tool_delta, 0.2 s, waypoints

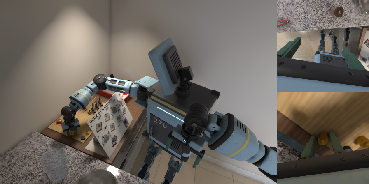R -390 919 783, 0 100 0, 84 0 55, 38. L 229 538 392, 0 100 0, -78 0 63, 110. Base. Camera 1825, 5 54 84, 99 -10 0

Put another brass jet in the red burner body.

R501501500500500500479 L500500500 B500500500
